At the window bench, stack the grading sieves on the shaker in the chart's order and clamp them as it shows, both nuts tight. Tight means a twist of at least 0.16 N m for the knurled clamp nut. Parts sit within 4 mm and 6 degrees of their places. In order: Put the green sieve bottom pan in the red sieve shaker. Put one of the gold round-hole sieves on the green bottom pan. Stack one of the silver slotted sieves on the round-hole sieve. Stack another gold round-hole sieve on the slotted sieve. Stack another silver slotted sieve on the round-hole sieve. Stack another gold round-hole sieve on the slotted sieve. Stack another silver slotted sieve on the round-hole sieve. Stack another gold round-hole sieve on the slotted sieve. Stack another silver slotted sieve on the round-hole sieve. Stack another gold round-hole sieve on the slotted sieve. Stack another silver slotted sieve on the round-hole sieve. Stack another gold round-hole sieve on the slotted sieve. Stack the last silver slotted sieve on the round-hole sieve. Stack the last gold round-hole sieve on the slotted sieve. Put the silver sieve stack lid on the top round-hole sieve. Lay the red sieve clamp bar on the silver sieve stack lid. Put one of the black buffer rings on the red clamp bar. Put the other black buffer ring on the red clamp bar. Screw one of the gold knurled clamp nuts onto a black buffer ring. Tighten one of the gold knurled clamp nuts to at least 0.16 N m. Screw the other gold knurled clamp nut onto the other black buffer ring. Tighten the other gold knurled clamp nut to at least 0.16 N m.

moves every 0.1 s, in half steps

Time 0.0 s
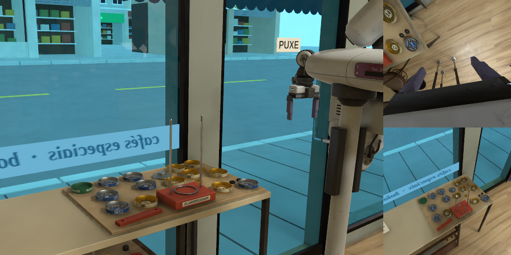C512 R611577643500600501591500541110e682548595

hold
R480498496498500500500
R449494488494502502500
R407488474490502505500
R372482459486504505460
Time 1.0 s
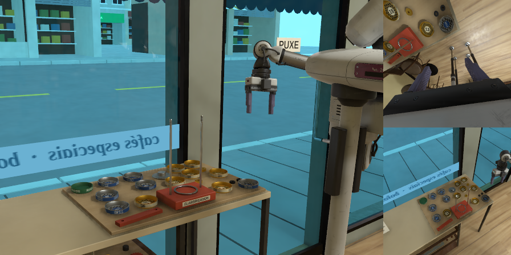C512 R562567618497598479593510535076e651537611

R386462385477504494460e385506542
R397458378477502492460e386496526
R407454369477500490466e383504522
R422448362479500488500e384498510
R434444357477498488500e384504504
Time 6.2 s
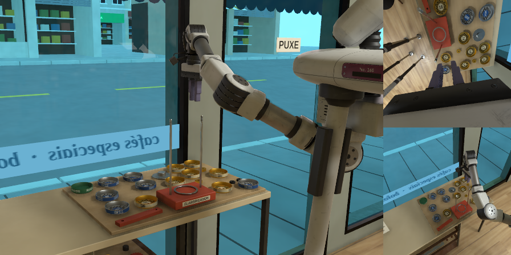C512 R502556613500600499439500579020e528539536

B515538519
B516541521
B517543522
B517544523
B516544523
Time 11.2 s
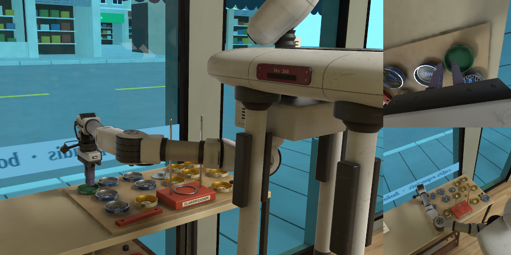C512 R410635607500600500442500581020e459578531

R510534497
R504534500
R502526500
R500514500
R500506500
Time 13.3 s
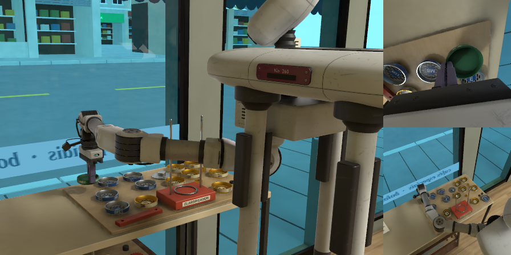C512 R411632606500600500442500581003e459577530

R526482500
R552462500
R574442500
R584436499
R590432498
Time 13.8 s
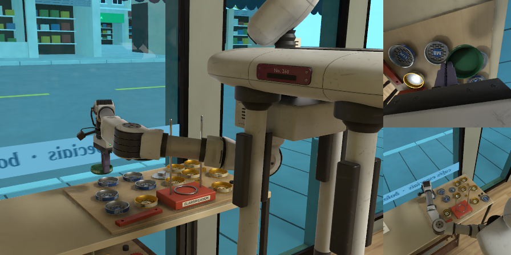C512 R426621606500600500442500581003e459571523

R592432498
R592430498
R592432498
R592432500e507468489
R592432500e508466497
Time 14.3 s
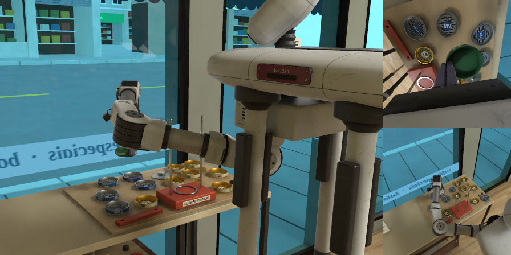C512 R450603606500600500442500581003e461562518

R592432500e508466501
R592434498
R596438496
R600444494
R603458489
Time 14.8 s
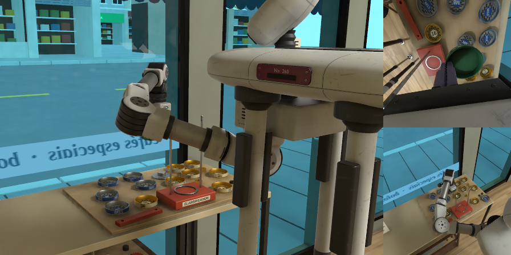C512 R474588606500600500442500581003e463553518

R605474483
R602500471
R597524460
R578552451
R560574449
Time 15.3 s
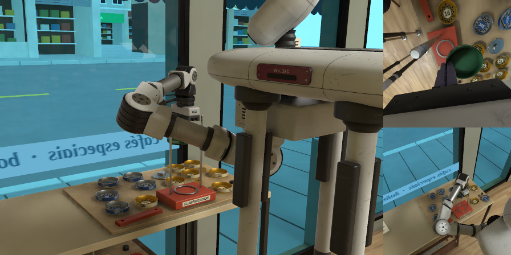C512 R497593596500600500442500581003e464550515

R538592455
R525602466
R514606477
R509604485
R503588494
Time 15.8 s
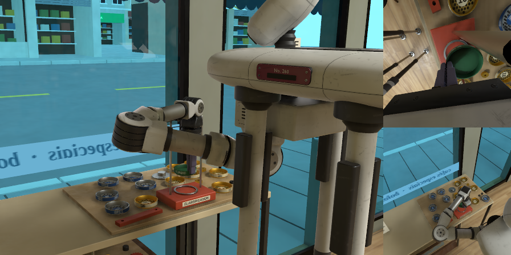C512 R502619589501600500442501581003e462561509

R502568498
R500542500
R500522500
R500508500
R500504500
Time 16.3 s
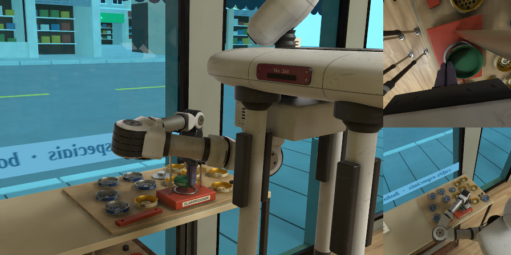C512 R502627589500600500442500581003e461566509

hold
hold
hold
R502512496
R503522494
R503524494
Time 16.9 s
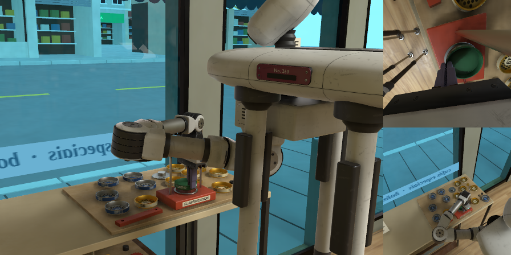C512 R503631589500600500442500581003e461567508

R502520498
R500514500
R500510500500500500517
R500506500
R500502500
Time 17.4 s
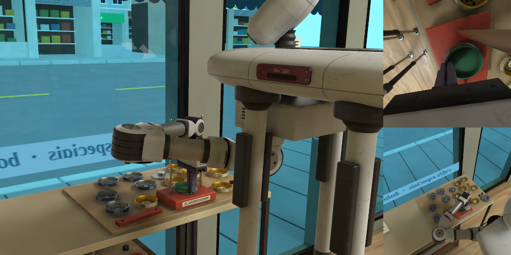C512 R503633588500600500442500581003e461569509

hold
hold
hold
hold
hold
R500484500
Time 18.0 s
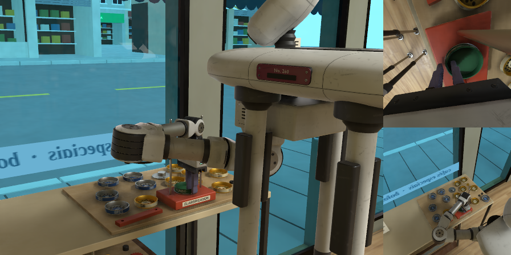C512 R503633588501600500442500581020e461569508

R500468500
R502450498
R506436496
R511420493
R515410489498500500500
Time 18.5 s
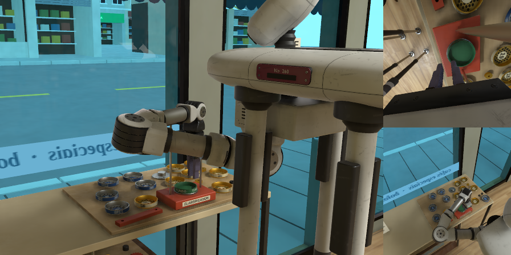C512 R504617587500600500442500581020e462562507

R519404486
R519402486
R519402486
R519404486
R517416489
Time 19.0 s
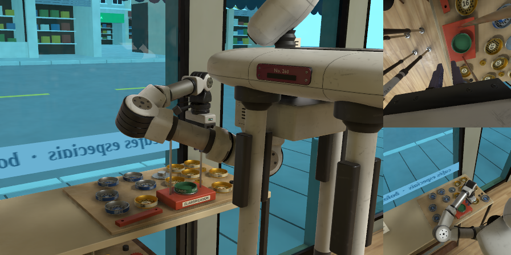C512 R509592584500600500442500581020e466551506

R513434491
R507462493
hold
hold
hold
hold
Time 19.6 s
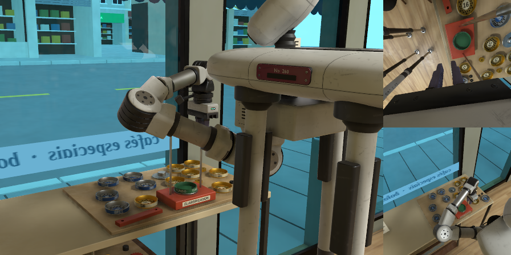C512 R511586583500600499442501581020e467547506

B500499500
B500495500
B499488500
B498480499
B498472499
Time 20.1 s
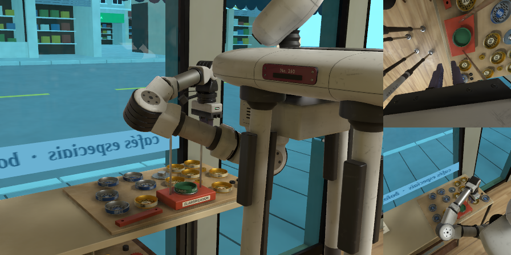C512 R516586586501600499442501581020e471547508

B498466499
B498462500
R500500502 B498460499
B498460499
B498463499
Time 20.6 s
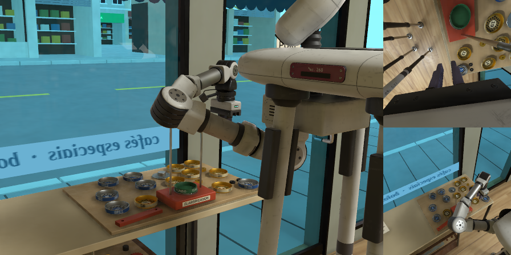C512 R533586597500600499442501582020e487547519

B498467500
B498473500
B498481500
B499490499
hold
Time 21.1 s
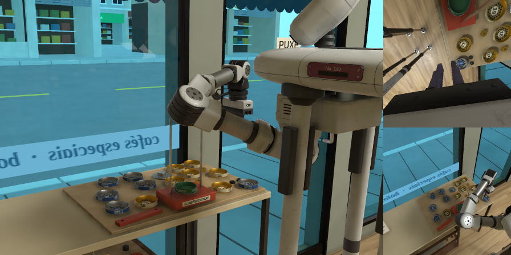C512 R542586602500600499442501582020e498547526

hold
hold
hold
hold
R497530510
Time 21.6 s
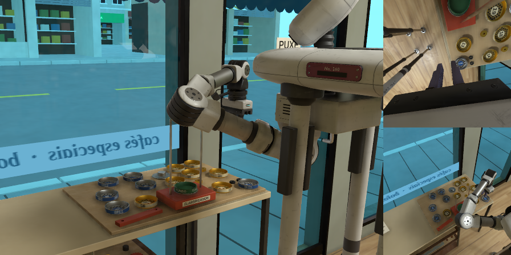C512 R541586602500600500442501582020e498547526

R494564519
R494592527
R495602531
R493608533
R493610533
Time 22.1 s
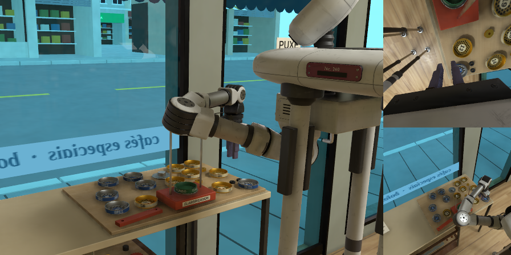C512 R540611610501600499442501582020e494555532

R493608533
R495604531
R496588522
R497566512
R498538504
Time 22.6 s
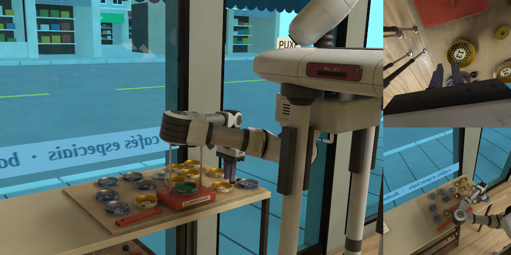C512 R539633615500600499442501582020e491565539

hold
R500502500
hold
hold
R496520498
R494538497
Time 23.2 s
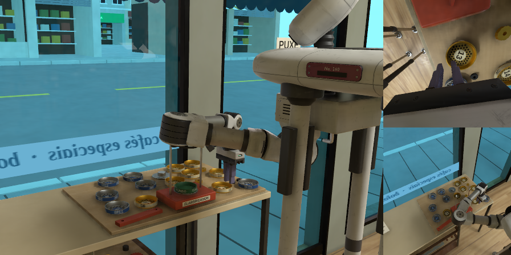C512 R538635615500600499442501582020e490566539

R496542498
R498534500
R500520500
hold
hold
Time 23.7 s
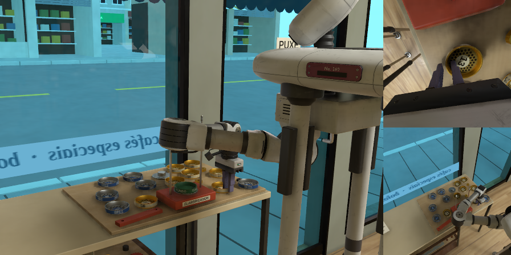C512 R538642615500600499442501582020e490570539

R500500500500498500480
hold
R500500500500500500500
hold
hold
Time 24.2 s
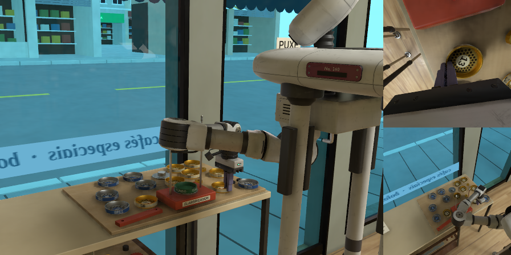C512 R538642615500600499442501581003e490570539

hold
R500498500
R500488500
R500474500
R500456500
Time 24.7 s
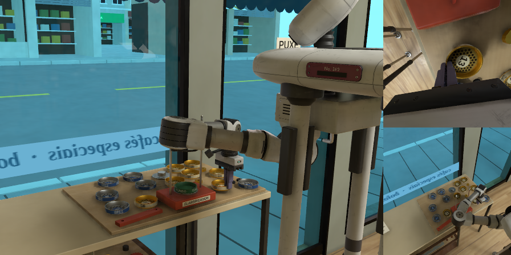C512 R538639615500600499442501581003e490568539

R500444500
R500460500
R500484500
hold
hold
R496474480
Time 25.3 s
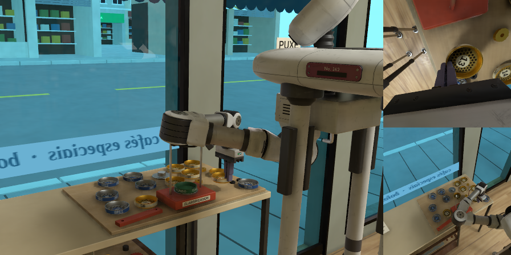C512 R538632615500600499442501581003e491565538

R492448458
R487424439
R484418429
R476416426
R470424424
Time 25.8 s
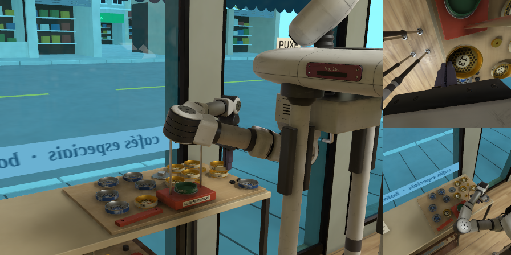C512 R534615600500600500442500581003e496558518

R459444423
R448470428
R431506444
R415536463
R407552492
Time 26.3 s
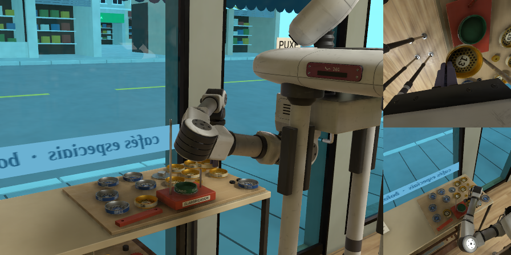C512 R519610584501600500442501581003e504565496

R409554516
R428552528
R450546526
R475532516
R491520507
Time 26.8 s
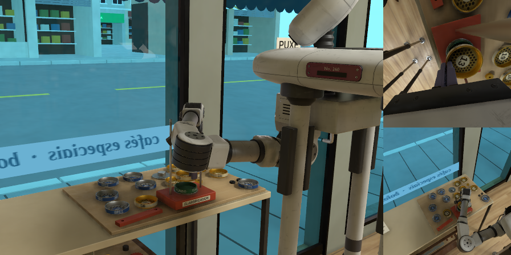C512 R504622589501600499442501581003e501572499

R498510500
hold
hold
hold
R500514500
R500526500
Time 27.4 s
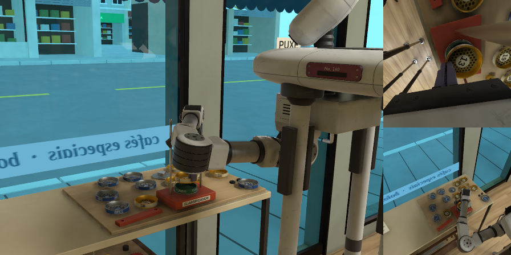C512 R503624589501600499442501581003e501573499

R500528500
R500520500
R500514500
R500510500500500502517
R500506500
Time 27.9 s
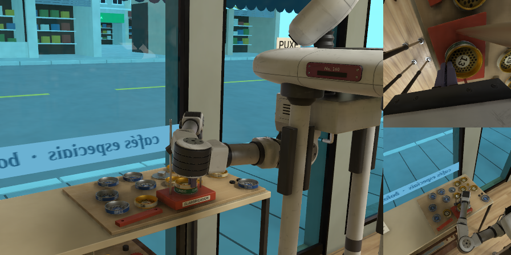C512 R503629589500600499442501581003e501575499

R500502500500500500500
hold
hold
hold
R500484500
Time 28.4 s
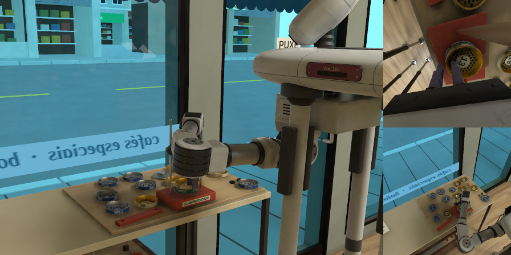C512 R503630589500600499442501581020e501576499

R502470496
R510472475
R516484450
R500498428
R473508418
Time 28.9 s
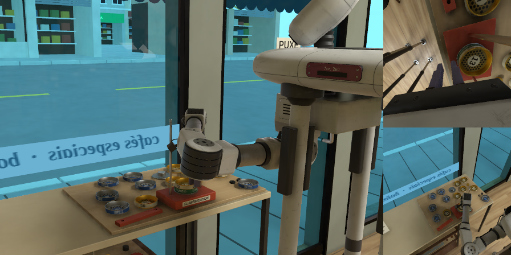C512 R504625578500600500442500581020e507574490

R439512423
R410510437e533520463
R392508459
R386510478498500500500
R382510500
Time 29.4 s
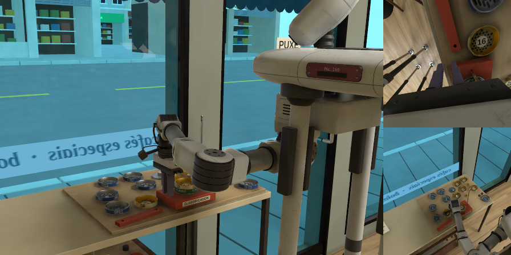C512 R480628566501600499442501581020e513578482

R381508518
R385506536
R390504547
R392504557
R397504565
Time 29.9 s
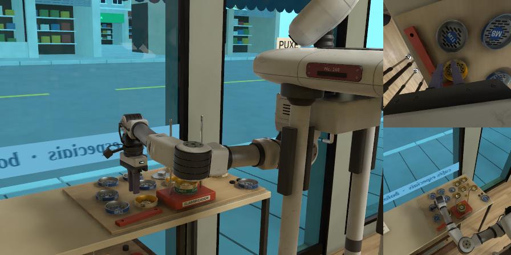C512 R451629575501600499442502581020e501577498

R401506569
R408510570
R427518558
R450524544500500502500
R474520524
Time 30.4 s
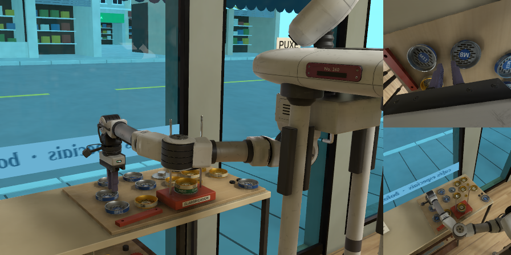C512 R433633589501600499442502581020e492578520

hold
R498502504
R500500502
hold
hold
R497518506
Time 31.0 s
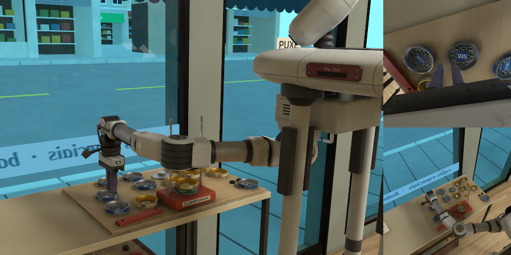C512 R432634589500600499442501581020e492579522

R495536510
R495542508
R496534502
R500520500
hold
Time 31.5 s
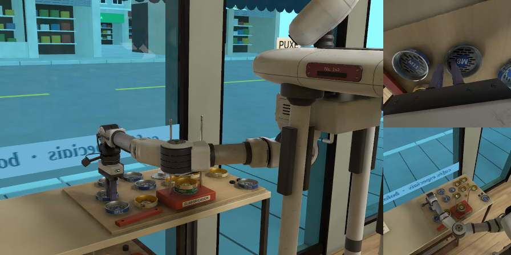C512 R432642590500600499442501581020e491583523

hold
R500498500500500500480
hold
R500500500
hold
hold
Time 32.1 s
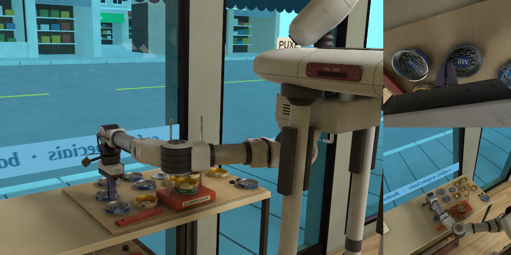C512 R432642591500600499442501581004e491583523

hold
R500498500
R500488500
R500476500
R500454500
R500444500
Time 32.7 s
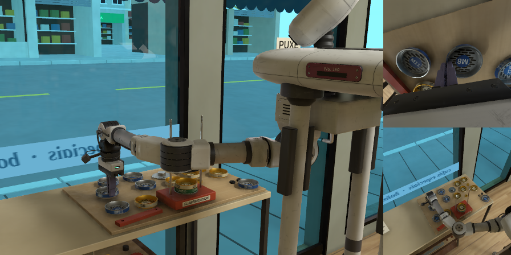C512 R432637591500600499442501581003e491580523

R500458500
hold
hold
R500500500
R504498496
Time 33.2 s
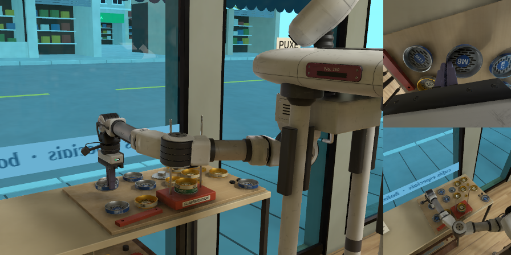C512 R432632591500600499442501581003e491578524

R524494480e507508467
R547490462e515506439
R568488444
R579484439
R589484436
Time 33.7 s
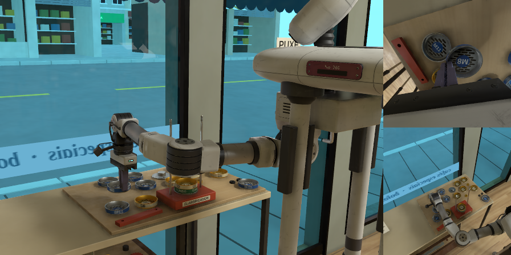C512 R446629579500600499442501581003e496578508

R591484440
R596484444
R598482450
R601482457
R603484465
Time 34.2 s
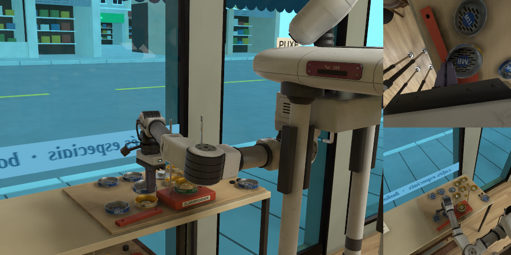C512 R471625567500600499442501581003e508576487

R606484475
R609484485
R606484501
R604484521
R590484549
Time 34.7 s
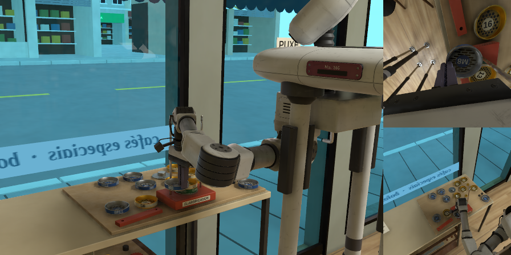C512 R498621567500600499442501581003e516574479

R572484572
R543482587
R518480589
R496490573
R486502551
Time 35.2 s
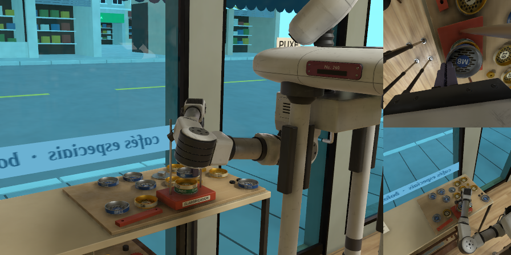C512 R504618586501600498442502581003e503568496

R488510525
R495510508
R500508500
R500504500
hold
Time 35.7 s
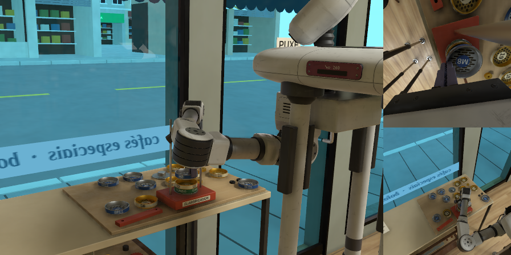C512 R503620589501600499442501581003e501569499

hold
hold
R500512500
R498522500
R498524500
R500518500
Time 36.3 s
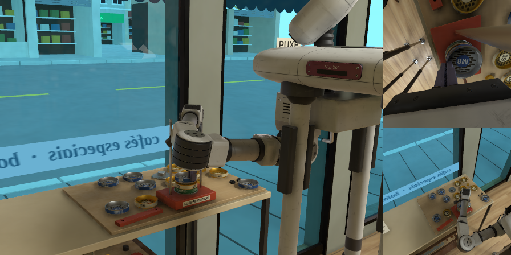C512 R503623589501600499442501581003e501571499

R500514500
R500510500500500500517
R500506500
hold
hold
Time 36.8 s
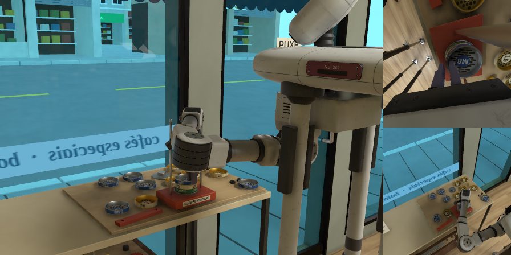C512 R503625589501600499442501581020e501572499

hold
hold
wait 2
R500484500
R502470498
R513466487
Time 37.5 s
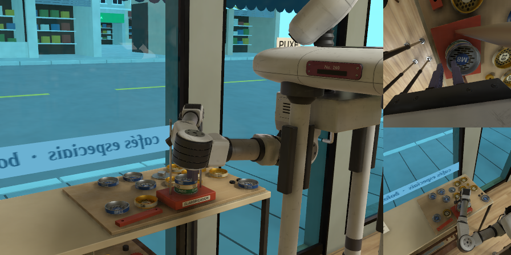C512 R504621588501600499442501581020e501570499

R530472475
R543476464
R547478460
R532486471500500500500
hold
